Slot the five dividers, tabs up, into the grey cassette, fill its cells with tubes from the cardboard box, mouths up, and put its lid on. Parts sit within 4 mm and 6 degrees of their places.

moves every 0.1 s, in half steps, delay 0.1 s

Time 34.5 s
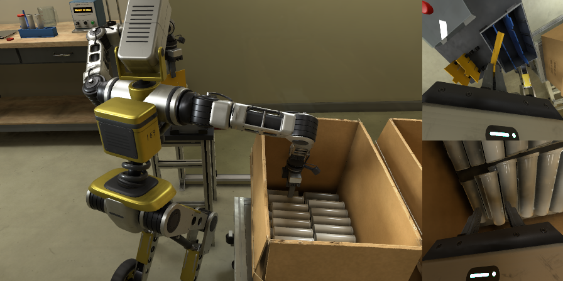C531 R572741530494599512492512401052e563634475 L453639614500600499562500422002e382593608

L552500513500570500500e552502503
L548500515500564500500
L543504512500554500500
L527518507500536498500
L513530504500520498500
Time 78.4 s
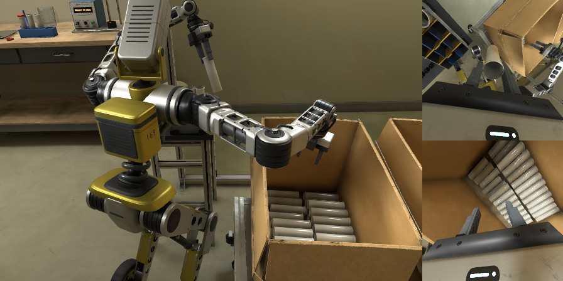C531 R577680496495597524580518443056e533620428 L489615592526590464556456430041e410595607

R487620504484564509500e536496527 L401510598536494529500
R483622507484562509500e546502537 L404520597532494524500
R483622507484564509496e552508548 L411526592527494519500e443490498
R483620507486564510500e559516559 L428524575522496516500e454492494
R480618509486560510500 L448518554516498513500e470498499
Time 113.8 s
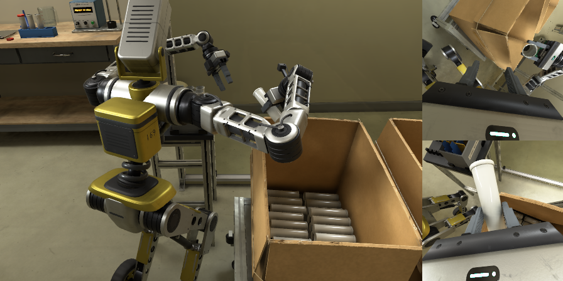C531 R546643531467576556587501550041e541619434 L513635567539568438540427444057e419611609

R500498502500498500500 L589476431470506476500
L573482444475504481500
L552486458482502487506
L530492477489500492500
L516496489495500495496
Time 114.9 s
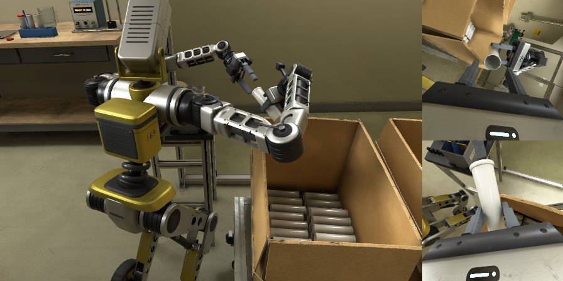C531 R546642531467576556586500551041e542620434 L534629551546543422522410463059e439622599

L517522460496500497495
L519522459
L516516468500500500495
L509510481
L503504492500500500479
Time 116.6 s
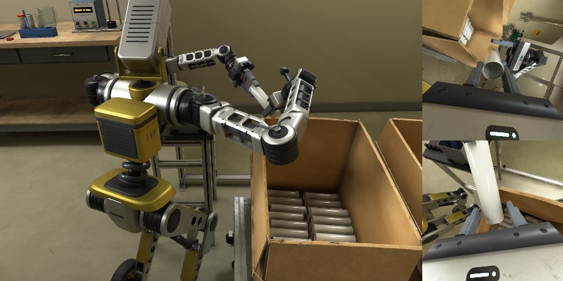C531 R552647523468576557588501548058e536620429 L534630549547544423523410463041e438621599

R588544428490540508500 L433456571525496519500
R603544435488556512500 L424456572536494527500e446404519
R610546438485564514500e489490494 L418458571541492530500e452400508
R610552440483568513500 L418462571545492532500e458410495
R606564450483572515500 L420472571545492534500e466420486
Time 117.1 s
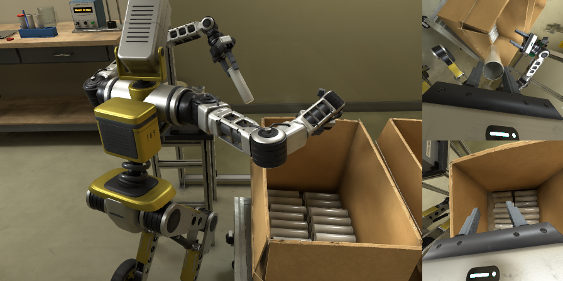C531 R577659507487579559599514504058e530618426 L515619567539572443542431441041e426603604

R598580463483574515503 L421482569545492534500e471430483
R585598480483576515500 L420494573545492534500e470442485
R570610496483576515494 L417504577545492532500e468454488
R552618513483572515500 L417516577541492530500e464468496
R538622525485568514500 L422526574534492526500e463482504
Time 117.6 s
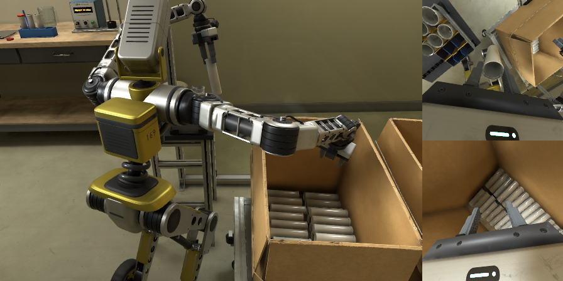C531 R600684500512588546574523437055e538614431 L492616587515597481563476426041e417586601

R529624530486566512500 L439526560525494521500
R525624533486566512500 L458520543518498515500
R522624534487564514500 L475512524511500508500
R522624534488562512497 L487508514506498503500
R519622532488556510500
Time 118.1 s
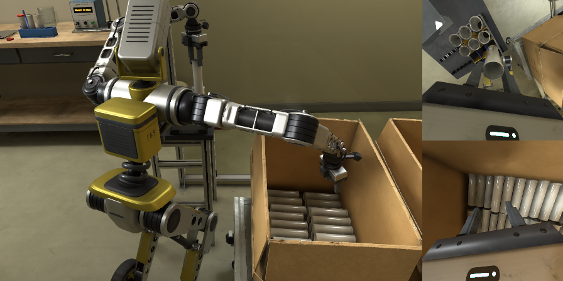C531 R609722508521596519515516402054e558624456 L479622599501600500568499426041e408584602

R511618528490546508500
R504598523495528505500
R497572518
R494544509
R497524506
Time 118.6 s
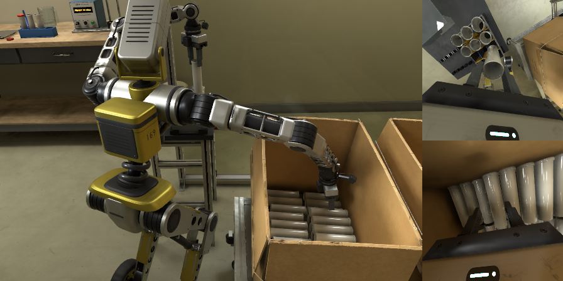C531 R610745513520597510492512401052e562640473 L479622600501600500568499426041e408584602

R499510504
hold
hold
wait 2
R501518504 L498524487514500500500
R501536506e501524531 L498550475524500500500
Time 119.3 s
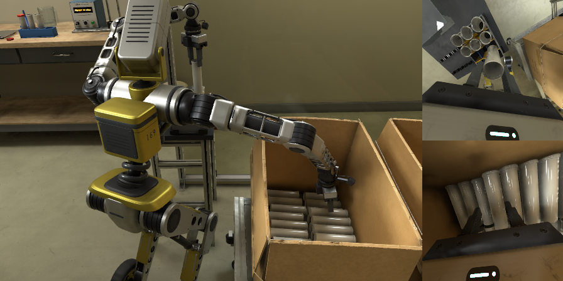C531 R610747513520597510492512401052e562642475 L479623599501600501568500427041e408584602

R501538506 L500562480520500500500
R501528506 L501560492510500500500
R497528506 L502542498e501508504
R497526506 L502522498
R499522504 L499510494
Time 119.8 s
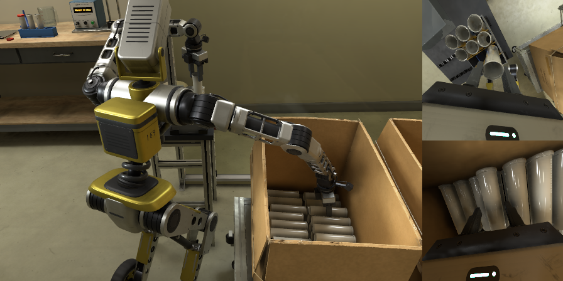C531 R610756515520597511492512401052e561648481 L479637596500599514568510427041e408585603

R499518504 L499504494
L500502502492500499500
R500502500500500500476 L500502512486500500500
R501500496 L497504520482500501500
R501502494 L493506519482502501500
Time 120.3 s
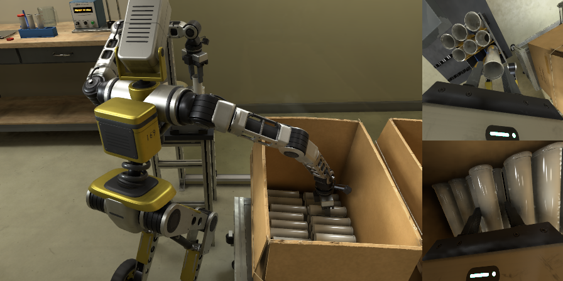C531 R610759516520597510492512401042e560651483 L479638597501600507568505427041e407588605

L494514511
R500498498 L497524504496500501500
R499478496 L500540502
R499452494 L502552502
R495418491 L502560502e507520507
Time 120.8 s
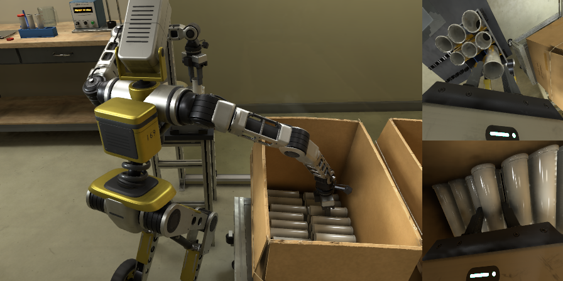C531 R610757515520597510492512401041e561649481 L478644599501600500567500426041e406592607

R490394490 L502562502
R484382485502492500500 L500556500
R483378483505482497500 L500548500
R482378476507464493500 L500532500
R483380473510446490500 L500520500
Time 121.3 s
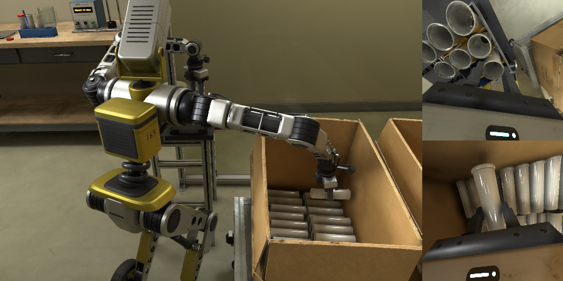C531 R606725511522597515502515401041e558624456 L479660600500600500567500426041e407600610

R483380471514436488500 L500510500
R483378473515432486500e436460416 L500502500502500500514
R481378472515432486500 L500502500502500500506
R476380473515430486500 L500498500500500500500
R465380482517428485500 L500476500
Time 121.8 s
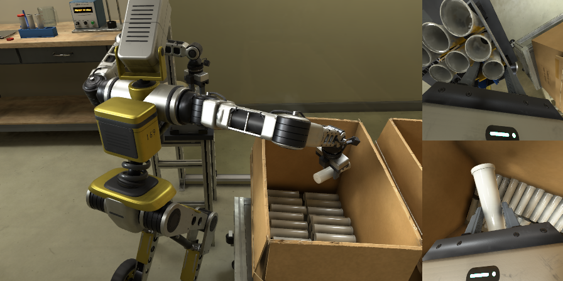C531 R602695503518591536554521419041e545615438 L479662600500600501567501426048e408600610

R452380496517426485500 L505452497498500498500
R434390515517426485500 L522434480491502492500
R421402535517428485500 L545426461478504486504
R412418549515432486500 L572440438465508478500e530504493
R404432560512438488500 L592460419457510470505e537524496
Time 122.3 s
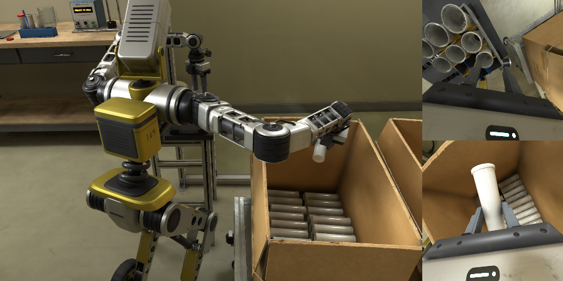C531 R584662505497582557597517481041e531617427 L486647593508599489565486425051e411597608

R400442570512444490500 L599470410453508465500e547540498
R400448574512446490500 L600468408451508465500e549548497
R402452572512448490500 L599466410451510465500e552556493
R407458567512452492500 L599466412451510465504e559560486
R425466554509462494500 L597466413453508465500e558562480
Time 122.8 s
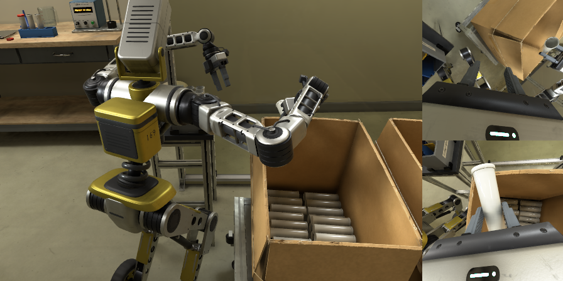C531 R557648523475578558594506533041e537620431 L513637569534577447546437438058e426610606

R444474539507472495500 L590466418455508466500e557562474
R465482524507482497500 L572472436464506473500
R481490513504492499500 L553480454473504481500
L532486471484502487500
R498500502500498500500 L517494485491500492505
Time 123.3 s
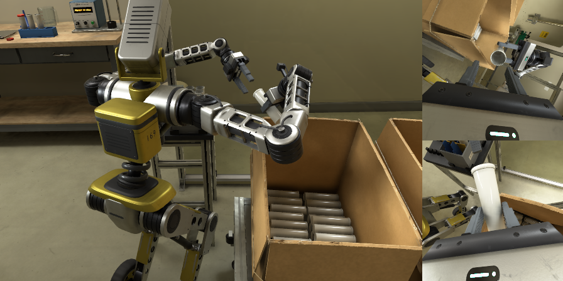C531 R546643531467576556587500550041e542621434 L533630552545546423524411461058e438622599

L507498495
L502500498
L500500500500500500497
hold
hold
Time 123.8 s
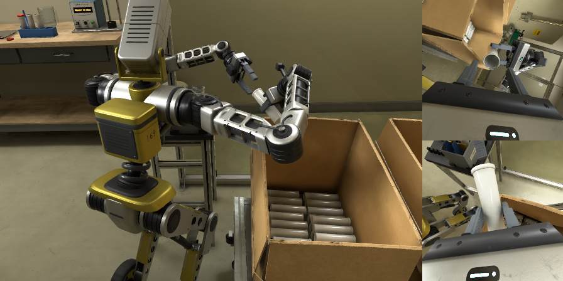C531 R545643531467576556586500551041e542621434 L534629551546543422522410463063e439623599

hold
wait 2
L504508489
L508516475498500500496
L514520464
L519522463
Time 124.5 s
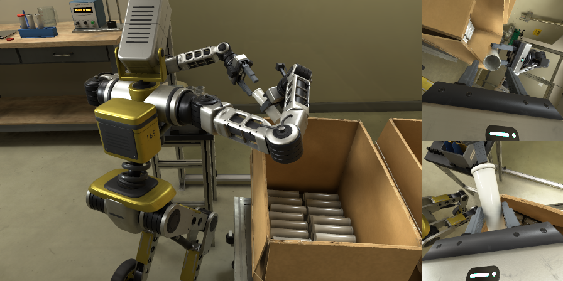C531 R545643531467576556586500551041e542621434 L535631548546542422522409464056e440624598

L516518468
L510512479500500498493
L506504489
L503502496500500500479
hold
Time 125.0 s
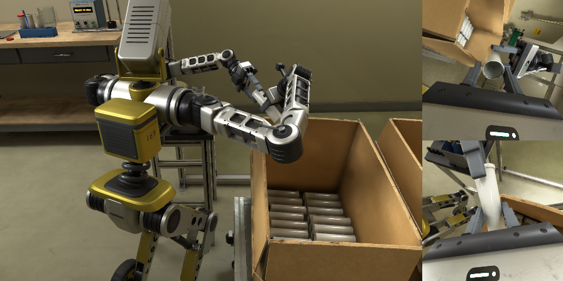C531 R545643531467576556586500551041e542621434 L539635541546542422521409464049e443626595

hold
hold
R500500500500500500517
hold
hold
hold
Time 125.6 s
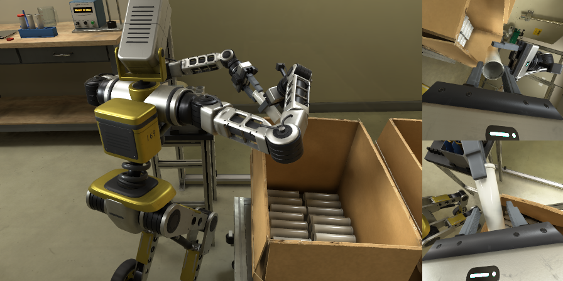C531 R545643531467576556586500551058e542621435 L539635541546542422521409464041e443626595

R503500496 L497498504
R511510482 L489490518
R525522462500502500500 L477480537
R545534439498510502500 L460468556507500505500e460468531
R568542425495522505500 L439458570516498513500e446444539
R588544426490540508500 L422454572525496519500e443426537
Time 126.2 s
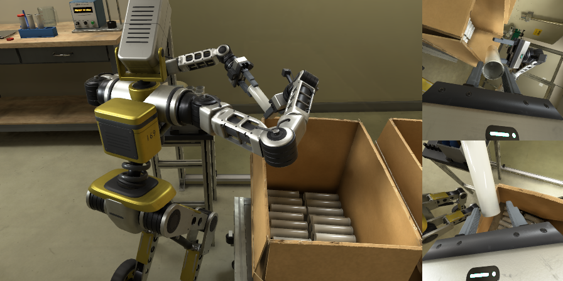C531 R552647523468576557588501548058e536621430 L534631549546544423523410462041e438623599

R603544435486556510500 L412456570534494524500e438414528
R610546440484564511500 L406458571539492529500e438408515
R612550441483568513500 L402462572543492532500e442412504
R607564446483572513500 L402472574545492534500e446420496
R599580457481574513503 L400480574547492535500e449428491
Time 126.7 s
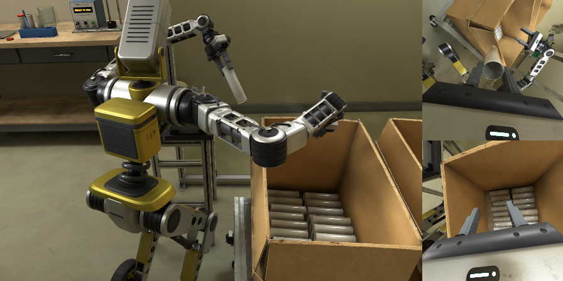C531 R583662503493582557598516490058e531616426 L506618570534579449547439437041e418596605

R584596470481576513500 L397492577547492535500e449440491
R568610482481576513496 L397502579545490534500e446454493
R552620495483572513500 L399514580541492530500e443470498
R537626507484570511500 L406524575534494526500e444486504
R528628511484568511500 L426524560525496521500e455496504
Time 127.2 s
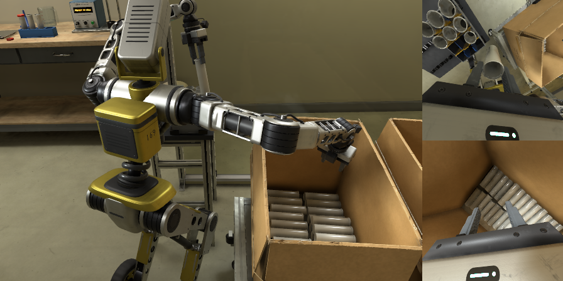C531 R601688497514590541571520432056e540613433 L481617589512598485564480426041e406586604

R526628513486566512497 L448520544518496513500
R524628514486566512500 L469514527511498508500
R520626516486564512500 L483506515505500505500
R516626515488556510500 L493502507504500503500
R511620516491546506500
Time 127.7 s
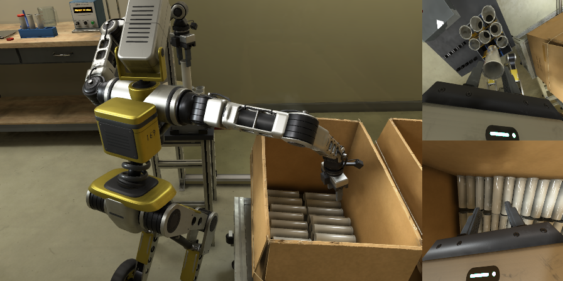C531 R609726500521597513510511401053e559627458 L467622600501600500567499426041e397586605

R503598515493528503500
R498572514498510502500e511548553
R496546511e506528536
R499524508
R499510504
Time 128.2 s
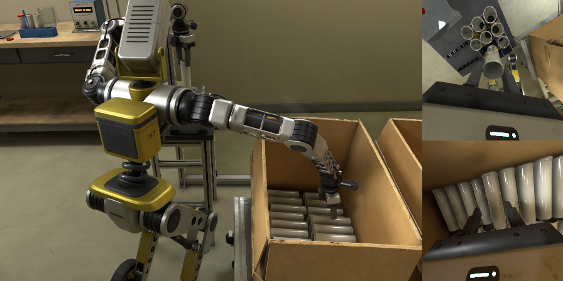C531 R609747503520598506493507401053e562638471 L467622600500600500568500426041e397586605

hold
hold
hold
hold
R501518504 L500522486513500498500
R501536506 L500540476523500496500
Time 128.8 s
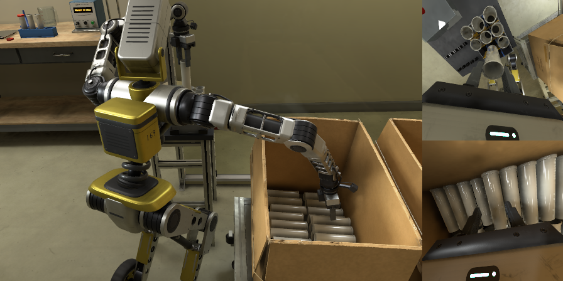C531 R609748503520598506493507401053e562638471 L467622600501600502568501426041e397586605

R499538506 L501542482519500497500
R499530506 L501536492510500500500
R499526508 L503528496
R499524506 L502518498
R499522504 L501510496
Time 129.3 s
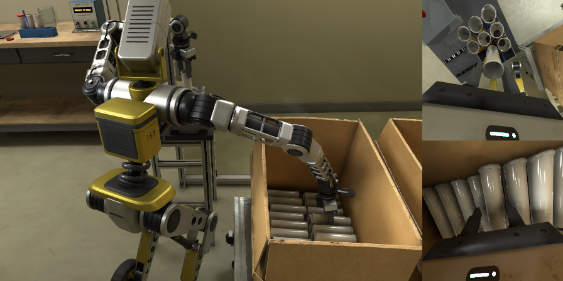C531 R609757505520598506493507401053e561646477 L468632596502599514568509427041e397587605

R499518504 L495506493496500497500
R500510502 L482512509484502485500
R500502500500500500475 L471518527470502474500e415548523
R501498496 L478520522475500481500
L493516507
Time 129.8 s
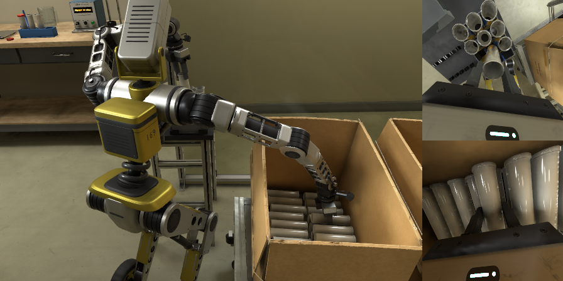C531 R609760505520598506493507401042e560649480 L463636600515599500567489427041e384594609

R500502498 L496508497500502500500
R500496498 L492504499500502502500
R501476496 L502508498499500508500
R501452494 L514512499499500516500
R495420491 L519518497498500520500
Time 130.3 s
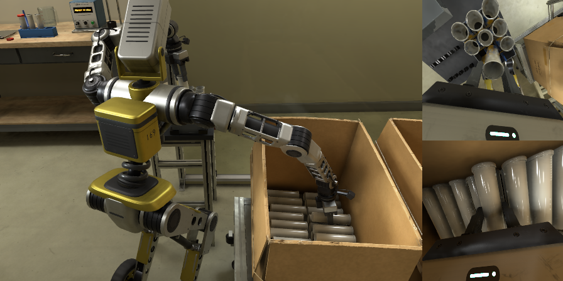C531 R609756504520598506493507401042e561647478 L463639599512599500567492426041e385595609

R490396488 L516524499499500518500
R484382487502494498500 L510536500500500512500
R482378489505482497500 L506550501
R484376489509464494500 L504560503
R484376489512446492500e447442407 L504562503
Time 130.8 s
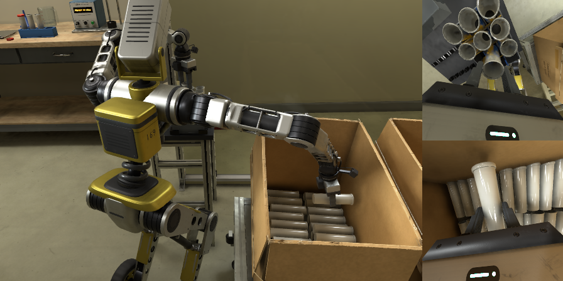C531 R606726501522597511503510401042e559626458 L467649600501600500568499426041e395596610

R484376489514434490500 L502556500e499520506
R482376489516430489500 L500548500e499514504
R481374491517430487500 L500534502
R479374494517430487500 L500520500
R467376502517426487500 L500508500
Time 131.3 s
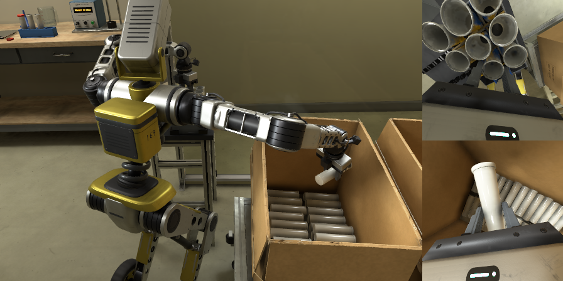C531 R601692498518591536561519423042e542614436 L467662600501600500568499426041e396602612

R453380514519426487500 L500502500500500498514
R436390529519428487500 L500502500500500500506
R421402545517428487500e480522484 L500498500500500500500
R413418558514434488500 L500478500
R405432564514440490500 L504456499498500498500
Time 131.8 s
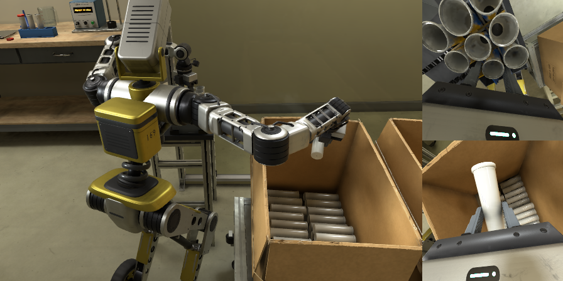C531 R581660507495583556598515487042e531618427 L467660600501600500568499426047e395602612

R400444570514444490500 L521436485493502495500
R400450572514446490500 L542428469484504489503
R402454572514448492500 L570442447473506481500
R407456567512452492500 L591464431464508475500e549514499
R425464554509462494500 L601474422460508473500e555524498
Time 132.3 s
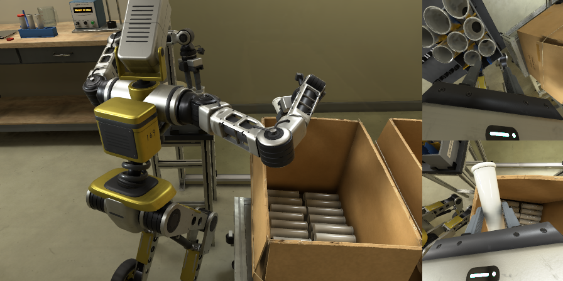C531 R557648524475578558594506533042e535620429 L479645591512598484564480426050e400599611

R446474539507472495500 L603474421461508471504e560534496
R467484525504482499500 L605474421459508470500e562542495
R481492513502492500500 L603472423459508470500e565546491
R491498505502496500500 L603470423459508470500e564548485
L601470424459508470505
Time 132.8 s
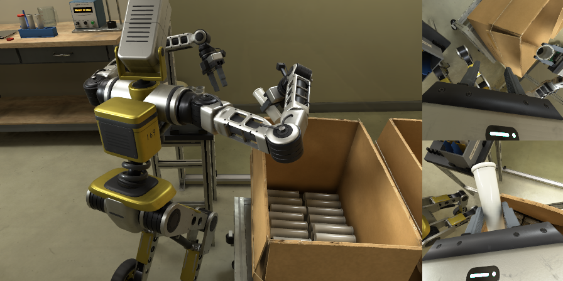C531 R545643531467576556586501551042e542620435 L510637568536575444544434439054e421611608

R502500500 L598470428461506471500
L591472433464506473500
L571478445471506479500
L551484462478504484500
L532490479488500490500
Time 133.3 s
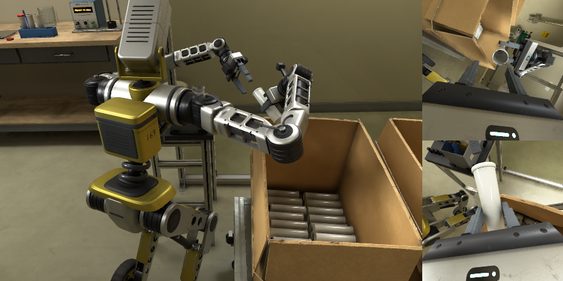C531 R546643531467576556586501551042e542621435 L532630552545546423524411461059e438623599

L516496489493500495500
L505498493
L502500498
hold
hold
hold
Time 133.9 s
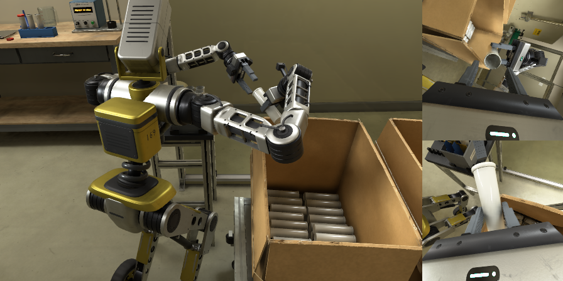C531 R546643531467576556586501551042e542621435 L534629551546543422522410464059e440625598

L504506489502500500500
L510512477502502502497e512494490
L516518466502502502507
L518520465502502500500
L515516470502502500500
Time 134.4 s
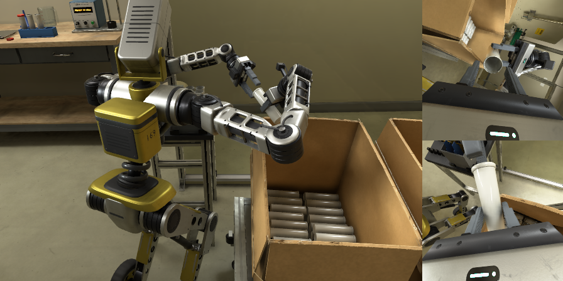C531 R546643531467576556586501551042e542621435 L537633544544544422522410462056e443625595

L511512482502500500493
L506506491
L500502498500500500479
hold
hold
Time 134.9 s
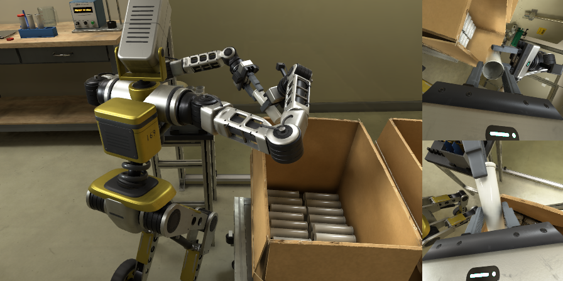C531 R546643531467576556586501551042e542621435 L539634542544545422523411461041e445625593

hold
R500500500500500500517
hold
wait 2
R503500496 L500498502
R512510480 L491490517
